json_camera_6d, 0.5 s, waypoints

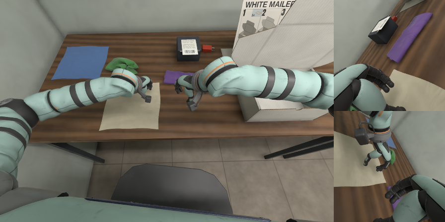R 60 -55 511, 2 47 88, -57 -72 39, 39, tips 13 13 104, 18 65 105, 3 65 105. L -87 -82 626, 1 45 89, -32 85 -43, 39, tips 13 -14 105, 18 -65 105, 4 -65 106. Base. Head 6 54. Camera 565, -1 -47 -88
{"right": {"position": [0.060, -0.055, 0.511], "rotation": [-0.818, 0.516, -0.254, -0.574, -0.718, 0.394], "gripper": 0.039, "thumb": [0.013, 0.013, 0.104], "index": [0.018, 0.065, 0.105], "middle": [0.003, 0.065, 0.105]}, "left": {"position": [-0.087, -0.082, 0.626], "rotation": [0.947, 0.281, -0.154, -0.321, 0.846, -0.426], "gripper": 0.039, "thumb": [0.013, -0.014, 0.105], "index": [0.018, -0.065, 0.105], "middle": [0.004, -0.065, 0.106]}, "base": [0.000, 0.000, 0.000], "head": [0.098, 0.949]}

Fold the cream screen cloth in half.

{"right": {"position": [-0.038, -0.017, 0.520], "rotation": [-0.504, 0.766, -0.399, -0.863, -0.439, 0.249], "gripper": 0.039, "thumb": [0.013, 0.013, 0.104], "index": [0.018, 0.066, 0.105], "middle": [0.003, 0.066, 0.105]}, "left": {"position": [-0.136, -0.128, 0.642], "rotation": [0.623, 0.688, -0.373, -0.782, 0.559, -0.274], "gripper": 0.040, "thumb": [0.013, -0.013, 0.105], "index": [0.018, -0.066, 0.105], "middle": [0.004, -0.065, 0.106]}, "base": [0.000, 0.000, 0.000], "head": [0.099, 0.948]}
